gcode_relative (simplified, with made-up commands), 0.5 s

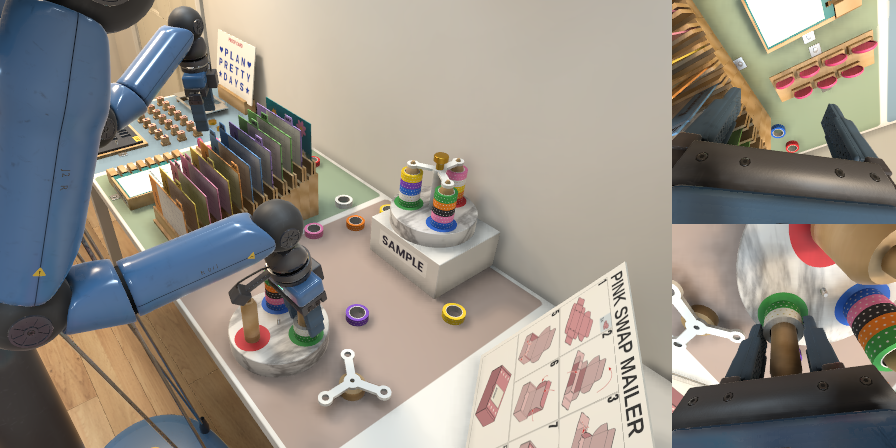R 284 -256 929, 20 -3 -98, 12 99 0, 44. L 512 332 1049, 9 2 -100, 70 71 8, 94. Base. Camera -135 -709 1573, 60 55 -58, 68 -73 1

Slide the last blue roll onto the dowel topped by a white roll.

T1 G91 G1 X0.2 Y0.0 Z30.7 A0.0 B0.0 C0.0 S53.7
